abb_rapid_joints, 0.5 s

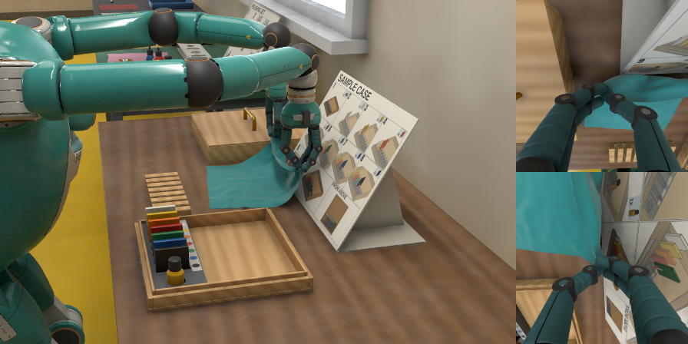R joints 105 35 -76 52 93 -88 39, 635 -106 98, 1 1 -100, 100 1 1, 0, tips 0 -4 146, 12 -1 145, -12 8 148. L joints 108 35 -80 51 -83 87 -57, 636 108 108, 0 -1 -100, -10 -100 1, 0, tips 0 9 145, 12 -1 146, -12 -4 147. Torso joints 441. Base. Camera 203 -1476 638, 22 90 -36, 97 -24 0
T_ROB_R: MoveAbsJ [105.3,34.5,-76.2,51.6,93.0,-88.0,39.1], vmax, fine, tool0;
T_ROB_R: g_MoveTo 0.0;
T_ROB_R: Set_thumb [0.0,-3.6,146.0];
T_ROB_R: Set_index [11.5,-0.8,144.8];
T_ROB_R: Set_middle [-11.5,8.0,147.9];
T_ROB_L: MoveAbsJ [107.8,34.9,-80.1,50.7,-83.0,87.4,-57.0], vmax, fine, tool0;
T_ROB_L: g_MoveTo 0.0;
T_ROB_L: Set_thumb [0.0,8.8,145.5];
T_ROB_L: Set_index [11.5,-0.9,146.3];
T_ROB_L: Set_middle [-11.5,-3.8,146.9];
Set_torso [440.5];
Set_base [0.0,0.0,0.0];

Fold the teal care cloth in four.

T_ROB_R: MoveAbsJ [104.2,47.0,-77.5,82.5,94.5,-85.8,57.9], vmax, fine, tool0;
T_ROB_R: g_MoveTo 0.2;
T_ROB_R: Set_thumb [0.0,12.8,136.4];
T_ROB_R: Set_index [11.5,-7.7,141.5];
T_ROB_R: Set_middle [-11.5,-8.0,140.4];
T_ROB_L: MoveAbsJ [108.2,44.7,-82.6,80.0,-85.5,88.3,-37.7], vmax, fine, tool0;
T_ROB_L: Set_thumb [0.0,-7.2,137.5];
T_ROB_L: Set_index [11.5,9.8,140.9];
T_ROB_L: Set_middle [-11.5,9.6,140.8];
Set_base [0.0,0.1,0.0];
